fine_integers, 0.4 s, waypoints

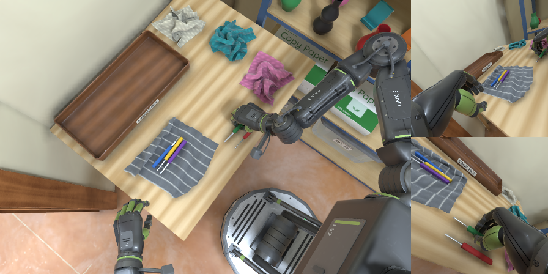R 435 -199 28, 6 0 -100, 100 -8 6, 9, tips 16 37 123, 21 61 125, 4 61 125, -12 60 122, -27 59 109. L 500 196 110, 13 -43 -89, -76 53 -37, 24, tips 15 -27 124, 21 -66 126, 4 -67 125, -13 -67 122, -28 -69 109. Base. Camera 375 97 933, 14 -21 -97, -81 -59 1
43522,-19922,2790,22738,21023,629,911,1603,3705,12333,2085,6120,12517,409,6111,12507,-1210,6003,12183,-2714,5878,10940,50047,19579,10998,13063,-26891,7037,2437,1475,-2735,12422,2117,-6642,12559,359,-6702,12533,-1279,-6721,12156,-2802,-6925,10932,0,0,0

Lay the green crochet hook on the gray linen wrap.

44880,-17931,5546,22228,20961,1245,0,1602,4308,12134,2068,5670,12395,412,5966,12461,-1212,6013,12122,-2719,5928,10941,50021,19579,11015,13061,-26889,7048,2424,1485,-2712,12425,2113,-6622,12557,363,-6667,12529,-1276,-6687,12152,-2796,-6867,10935,-3,-11,2
